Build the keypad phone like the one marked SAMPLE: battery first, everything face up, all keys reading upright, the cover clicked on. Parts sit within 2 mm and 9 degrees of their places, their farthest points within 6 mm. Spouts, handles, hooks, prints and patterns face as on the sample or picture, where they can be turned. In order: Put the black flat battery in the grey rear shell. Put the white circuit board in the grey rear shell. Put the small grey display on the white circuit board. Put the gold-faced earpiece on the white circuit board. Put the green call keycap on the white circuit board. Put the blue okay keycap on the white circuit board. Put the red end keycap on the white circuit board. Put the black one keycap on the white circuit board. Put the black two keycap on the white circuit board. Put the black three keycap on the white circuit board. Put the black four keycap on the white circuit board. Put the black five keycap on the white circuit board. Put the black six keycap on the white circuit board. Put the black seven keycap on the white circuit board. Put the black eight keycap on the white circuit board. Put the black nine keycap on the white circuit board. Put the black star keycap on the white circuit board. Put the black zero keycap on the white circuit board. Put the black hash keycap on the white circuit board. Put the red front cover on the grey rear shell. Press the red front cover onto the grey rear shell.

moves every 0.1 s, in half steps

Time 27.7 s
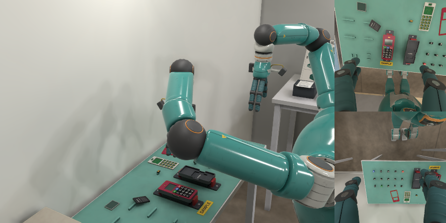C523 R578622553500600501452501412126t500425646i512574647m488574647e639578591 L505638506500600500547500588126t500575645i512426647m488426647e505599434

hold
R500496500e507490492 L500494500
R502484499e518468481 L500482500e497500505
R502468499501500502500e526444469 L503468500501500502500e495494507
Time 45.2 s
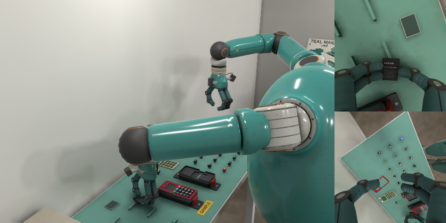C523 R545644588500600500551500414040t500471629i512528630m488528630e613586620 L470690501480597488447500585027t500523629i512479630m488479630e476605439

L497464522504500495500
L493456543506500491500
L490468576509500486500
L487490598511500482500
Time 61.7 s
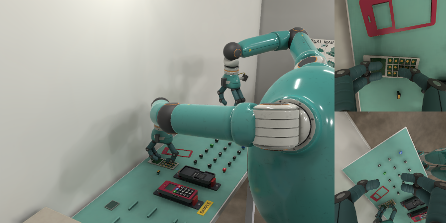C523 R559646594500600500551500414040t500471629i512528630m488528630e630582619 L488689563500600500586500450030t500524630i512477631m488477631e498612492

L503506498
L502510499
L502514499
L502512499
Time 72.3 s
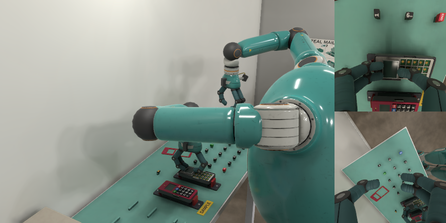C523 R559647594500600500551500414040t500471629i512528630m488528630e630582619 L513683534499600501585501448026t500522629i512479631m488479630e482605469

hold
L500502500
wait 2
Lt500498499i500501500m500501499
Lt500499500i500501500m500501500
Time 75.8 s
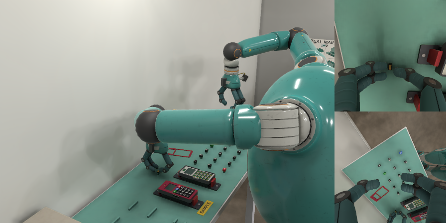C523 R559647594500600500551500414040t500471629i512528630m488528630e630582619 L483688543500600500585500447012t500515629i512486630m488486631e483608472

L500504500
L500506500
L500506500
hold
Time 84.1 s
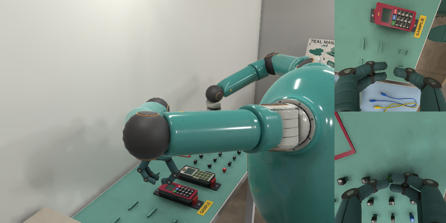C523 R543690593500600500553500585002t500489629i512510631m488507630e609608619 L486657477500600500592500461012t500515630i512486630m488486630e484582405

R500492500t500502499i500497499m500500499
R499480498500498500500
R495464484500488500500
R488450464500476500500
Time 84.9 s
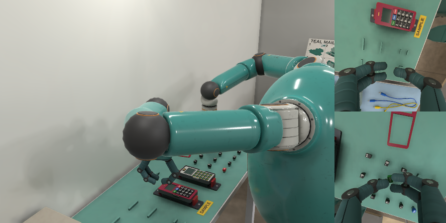C523 R534679569500600500502500600002t500489630i512510631m488506630e595607617 L486657477500600500592500461012t500515630i512486630m488486630e484582405

R454502374500418500500
R454500374500420500500
R455502376500420500500
R458502382500424500500
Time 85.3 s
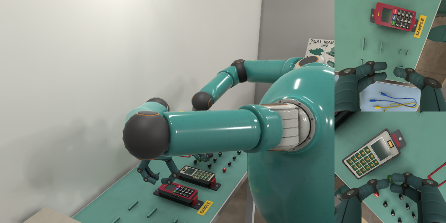C523 R524679542500600500444500583002t500489630i512510631m488506630e570610604 L486657477500600500592500461012t500515630i512486630m488486630e484582405

R465506401500436500500
R474510427498452501500
R484512457498472501500 L500500500
R493512480498488501500
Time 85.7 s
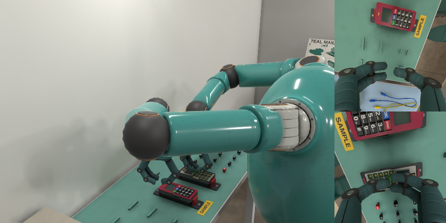C523 R519681528500600500422500562002t500489630i512510631m488506630e558612592 L486657477500600500592500461012t500515630i512486630m488486630e484582405

R496508495498496501500
R500504500
hold
hold
hold
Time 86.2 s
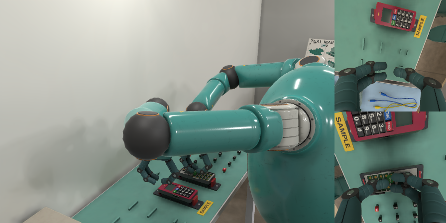C523 R519682528500600500421500562002t500489630i512510631m488506630e558613591 L486657477500600500592500461012t500515630i512486630m488486630e484582404

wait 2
R497500500
hold
R494502499500498500500
R493506500
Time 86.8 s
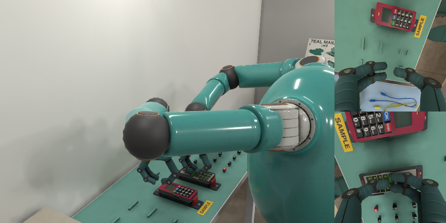C523 R518682528500600500421500561002t500489630i512510631m488506630e557613591 L486657477500600500592500461012t500515630i512486630m488486630e484582404

R496508501
R500508500
hold
R500502500
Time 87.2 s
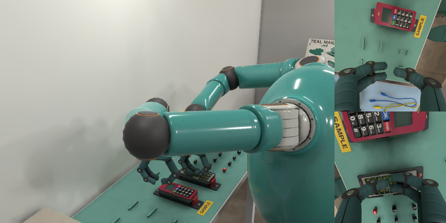C523 R518684528500600500421500561002t500489630i512510631m488506630e557614591 L486657477500600500592500461012t500515630i512486630m488486630e484582404

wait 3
Rt500501499i500498499
Rt500501500i500499500
Rt500498500i500502500m500502500
Rt500497500i500503500m500503500
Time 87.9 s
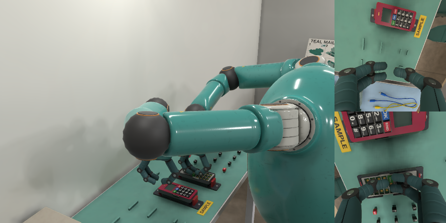C523 R518684528500600500421500561002t500489630i512510631m488507630e557614591 L486657477500600500592500461012t500515630i512486630m488486630e484582404

Rt500496500i500504500m500506500
Rm500506501
hold
hold
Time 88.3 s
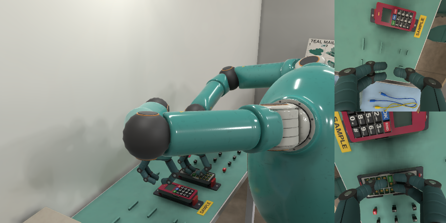C523 R518684528500600500421500561011t500485630i512514631m488513630e557614591 L486657477500600500592500461012t500515630i512486630m488486630e484582404

R500498500i500500499
R501492502
R510488510500506500500
R523484523500516500500
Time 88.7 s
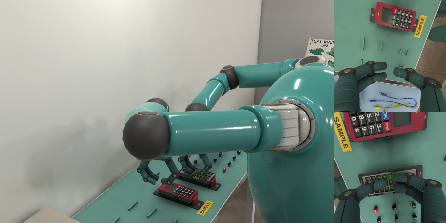C523 R518682528500600500421500561012t500485630i512514631m488513630e558613592 L486657477500600500592500461012t500515630i512486630m488486630e484582404

R544486544500532500500
R566494568500548500500
R581500584499560498500
R590500592499566498500
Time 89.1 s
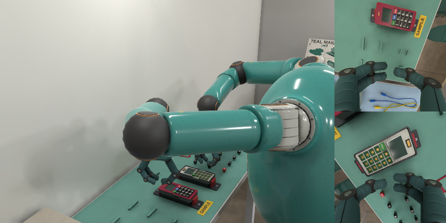C523 R532680542500600500446500584012t500485630i512514630m488513630e572612605 L486657477500600500592500461012t500515630i512486630m488486630e484582404

R593500595500568497500
R592500594500566497500
R593500595502568499500
R593502595500568500500
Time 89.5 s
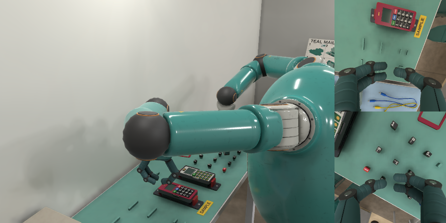C523 R549680560500600500488500599012t500485630i512514630m488513630e601608618 L486657477500600500592500461012t500515630i512486630m488486630e484582404

R591502594499566498500
R589506593500566497500e635436505
R576514580502558499500
R558528559500542500500
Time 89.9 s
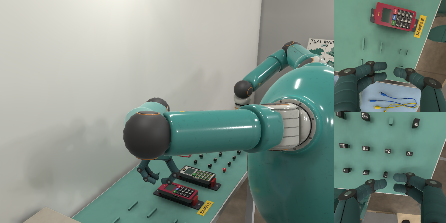C523 R571682582500600500542500591012t500485630i512514630m488513630e630596620 L486657477500600500592500461012t500515630i512486630m488486630e484581404

R537534539500528500500
R517528522502514499500
R505518506
R500508500500500500500
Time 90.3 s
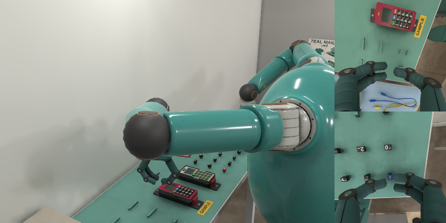C523 R576688588500600500553500585012t500485630i512514630m488513630e635595619 L486657477500600500592500461012t500515630i512486630m488486630e484581405

hold
hold
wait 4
R498502501
R498504501
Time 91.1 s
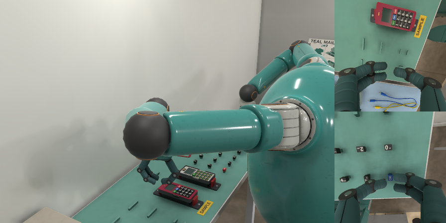C523 R576688588500600500553500585012t500485630i512514630m488513630e635596619 L486657477500600500592500461012t500515630i512486630m488486630e484581405

R498508501
R500510500
hold
R500502500t500505500i500496500m500496500
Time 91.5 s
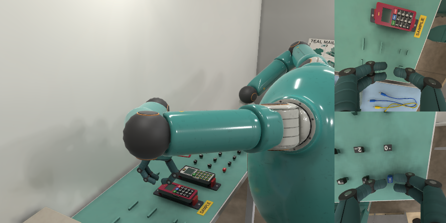C523 R576690588500600500553500585012t500485630i512514630m488513630e635597619 L486657477500600500592500461012t500515630i512486630m488486630e484581405

Ri500495500m500495500
Rt500505500i500495500m500495500
Rt500504500i500495500m500495500
Rt500499500i500500499m500495500
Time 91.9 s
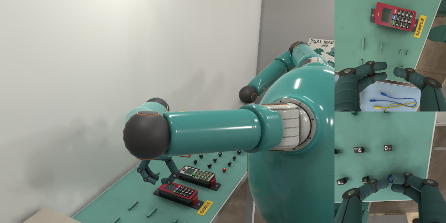C523 R576690588500600500553500585003t500489630i512511631m488508631e635597619 L486657477500600500592500461012t500515630i512486630m488486630e484581405

Rt500500499i500498499m500500499
Rt500501498i500498498
R500492500t500503498i500497499m500501499
R498482497500502500500
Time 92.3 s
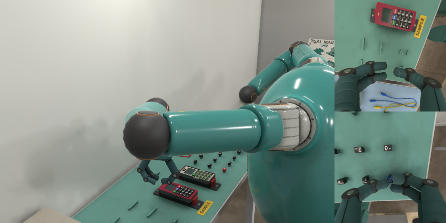C523 R576689588500600500553500585003t500489630i512510631m488507630e635596619 L486657477500600500592500461012t500515630i512486630m488486630e484581405

R488462487500510500500m500499500
R474450472500522500500t500502499
R451458449499542498500
R431476429499558498500
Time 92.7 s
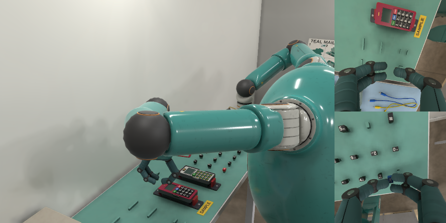C523 R570680582500600500567500574002t500489630i512510631m488507630e629597620 L486657477500600500592500461012t500515630i512486630m488486630e484581405

R416490416499570498500e376564502
R409496406499578498500
R407498405500580500500
R407500405500580500500
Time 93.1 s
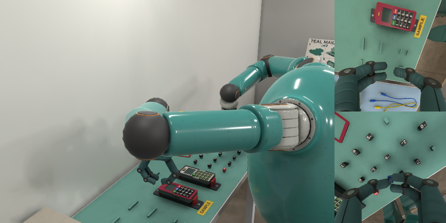C523 R551679562500600500596500527002t500489630i512510631m488506629e601612617 L486657477500600500592500461012t500515630i512486630m488486630e484581405

R407500405500580500500
R406500403500582500500
R410500405499578498500
R416502413499572498500
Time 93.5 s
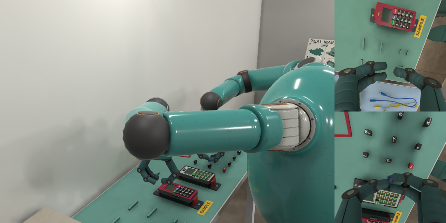C523 R530679542501600500595499468002t500489630i512510631m488506629e574623602 L486657477500600500592500461012t500515630i512486630m488486630e484581405

R432508431500558500500
R452514451500542503500
R476514475500522503500
R491510492500508503500
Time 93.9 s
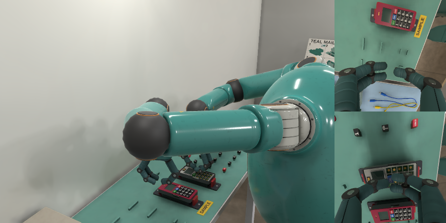C523 R519681530500600500580500440002t500489630i512510631m488506629e563627591 L486657477500600500592500461012t500515630i512486630m488486630e484581405

R499506498
R500502500500500500500
hold
hold
hold
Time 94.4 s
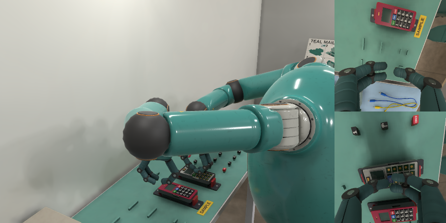C523 R519682530500600500579500439002t500489630i512510631m488506629e563627590 L486657477500600500592500461012t500515630i512486630m488486630e484581404

R500500500500502500500
R500502500
R498506501500504500500
R500508503
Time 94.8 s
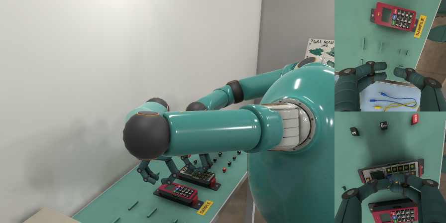C523 R519683530500600500578500437002t500489630i512510631m488506629e563628590 L486657477500600500592500461012t500515630i512486630m488486630e484581404

R501508502
hold
R500502500
hold
hold
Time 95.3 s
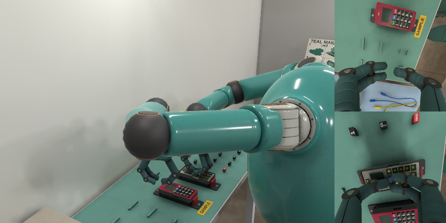C523 R519684530500600500578500437002t500489630i512510631m488506629e564628590 L486657477500600500592500461012t500515630i512486630m488486630e484581404

Rt500501500i500498499
Rt500501500i500499500
Rt500498500i500502500m500502500
Rt500497500i500503500m500503500
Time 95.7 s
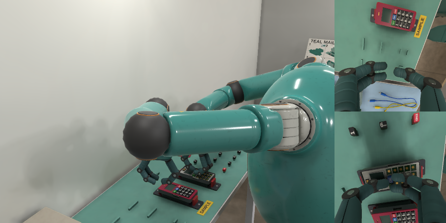C523 R519684530500600500578500437002t500489630i512511631m488507630e564628590 L486657477500600500592500461012t500515630i512486630m488486630e484581404

Rt500496500i500504500m500506500
hold
Rm500504501
Ri500500499
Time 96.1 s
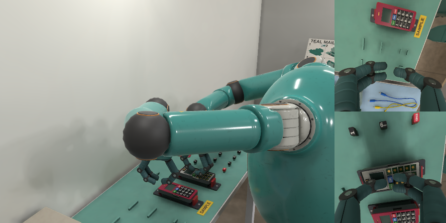C523 R519684530500600500578500437011t500485630i512514631m488512630e564628590 L486657477500600500592500461012t500515630i512486630m488486630e484581404

R500496500m500502501
R500492500
R512484506500498500500
R532476516500496500500
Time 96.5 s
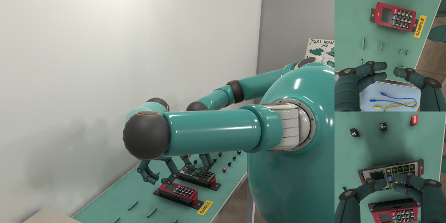C523 R520682531500600500578500437012t500485630i512514630m488514630e564628591 L486657477500600500592500461012t500515630i512486630m488486630e484581404

R560480530500492500500
R589496541500490500500
R600516545499488498500e578500559
R594534544499488498500
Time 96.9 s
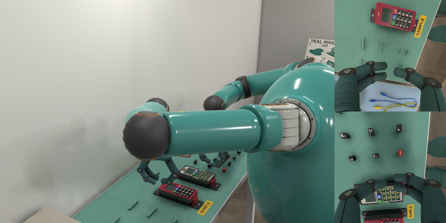C523 R537681539500600500582500443012t500485630i512514630m488514631e577627602 L486657477500600500592500461012t500515630i512486630m488486630e484581404

R570540532500490500500
R539542518
R516532508
R504518502
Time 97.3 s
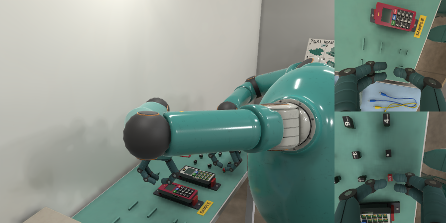C523 R547689543499600500585500447012t500485630i512514630m488514631e588629607 L486657477500600500592500461012t500515630i512486630m488486630e484581404

hold
R500502500
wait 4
Rt500506499i500495500m500495500
hold
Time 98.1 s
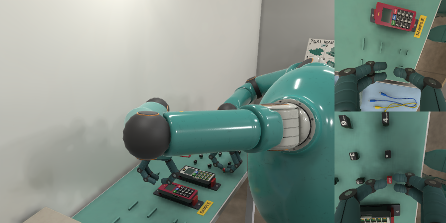C523 R548690544500600500585500447009t500486630i512513630m488513631e588630607 L486657477500600500592500461012t500515630i512486630m488486630e484581405

Rt500505500i500495500m500495500
Rt500499500i500499500m500495500
Rm500495500
Rt500500499i500498499m500500499
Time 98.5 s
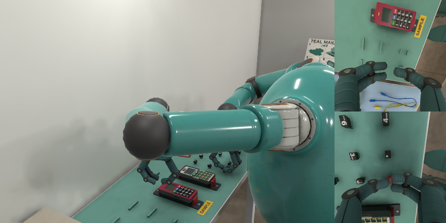C523 R548690544500600500585500447003t500488630i512510631m488507631e588630607 L486657477500600500592500461012t500515630i512486630m488486630e484581405

Rt500502499i500498499m500500499
hold
R500496500i500498499
R500488500
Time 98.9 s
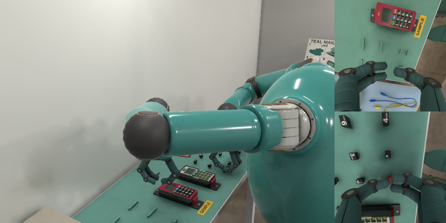C523 R548689544500600500585500447002t500489629i512510631m488507630e588630607 L486657477500600500592500461012t500515630i512486630m488486630e484581405

R497472500500492500500
R493456498500478500500
R489456496500458500500
R480468493500434500500
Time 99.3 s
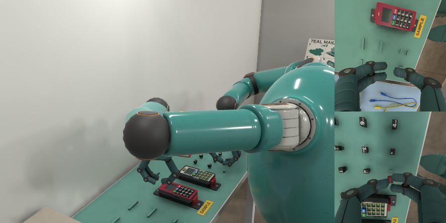C523 R547683543499600500590500457002t500489629i512510631m488507630e584625608 L486657477500600500592500461012t500515630i512486630m488486630e484581404

R476484491500414500500
R472494489500404500500
R469500489500398500500e464470489
R469500489501396502500e466470488
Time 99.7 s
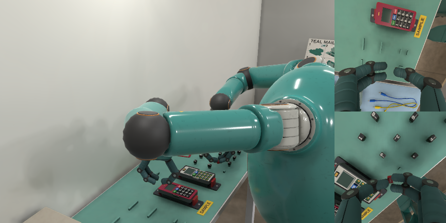C523 R540680541500600500595500531002t500489629i512510631m488507630e577618606 L486657477500600500592500461012t500515630i512486630m488486630e484581405

R470500490501396502500e469474489
R472500489500396500500e470476487
R470500487498396501500
R469498489500396503500
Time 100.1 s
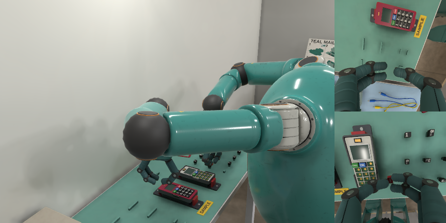C523 R533679539500600500546500589002t500489629i512510631m488507630e570613603 L486657477500600500592500461012t500515630i512486630m488486630e484581405

R470500490501396502500
R470500490501394502500
R470500490498396501500
R472500489498400501500
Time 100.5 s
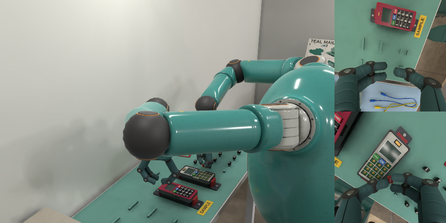C523 R528680536500600500479500598002t500489629i512510631m488507630e565609600 L486657477500600500592500461012t500515630i512486630m488486630e484581405

R473502491501410502500
R478508491500426500500
R486512495500448500500
R493514498500472500500
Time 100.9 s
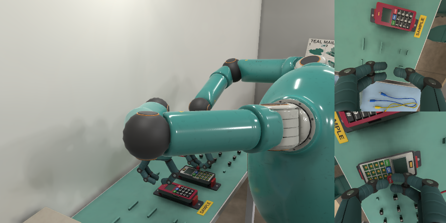C523 R522681535500600500426500568002t500489629i512510631m488507630e561607596 L486657477500600500592500461012t500515630i512486630m488486630e484581405

R497510500
R498506501498498501500
R500502500
hold
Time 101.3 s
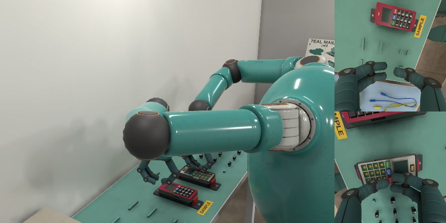C523 R522683534500600500421500561002t500489629i512510631m488507630e561608596 L486657477500600500592500461012t500515630i512486630m488486630e484581405

hold
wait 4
R500502500
R500504500500498500500
R500506500
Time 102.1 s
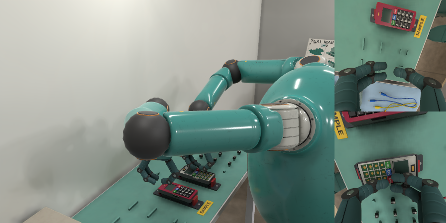C523 R522683534500600500420500561002t500489629i512510631m488507630e561608596 L486657477500600500592500461012t500515630i512486630m488486630e484581404

hold
R500502500
hold
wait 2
Rt500501499i500499499
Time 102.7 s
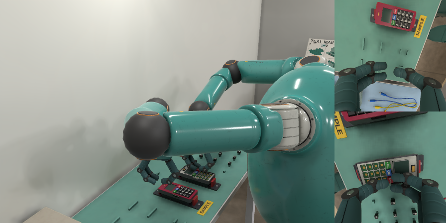C523 R522684534500600500420500561002t500489629i512510631m488507630e561609596 L486657477500600500592500461012t500515630i512486630m488486630e484581404

Rt500499500i500499500
Rt500498500i500502500m500502500
Rt500497500i500503500m500503500
Rt500497500i500504500m500506500
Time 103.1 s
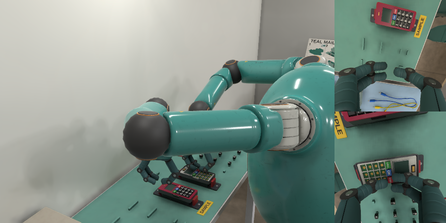C523 R522684534500600500420500561007t500486629i512512631m488509630e561609596 L486657477500600500592500461012t500515630i512486630m488486630e484581404

hold
Rm500504501
hold
R500498503
R500494503
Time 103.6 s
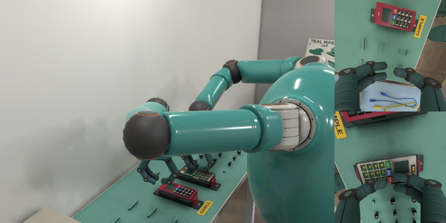C523 R522683534500600500420500561011t500485629i512514631m488513631e561609596 L486657477500600500592500461012t500515630i512486630m488486630e484581404

R499488516500498500500
R499486538500496500500
R501492567500492500500
R502504592500490500500
